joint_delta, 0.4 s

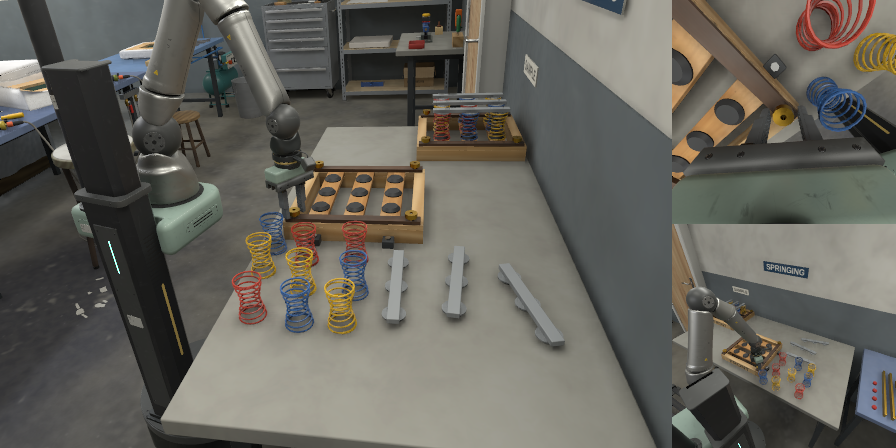R joints 55 20 -28 137 20 26 12, 90 -336 78, -1 -1 -100, -93 37 0, 39. Torso joints 488. Base. Camera -841 -911 628, 79 39 -48, 41 -91 -6

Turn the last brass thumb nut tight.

R622485634499401491054500 B500500500
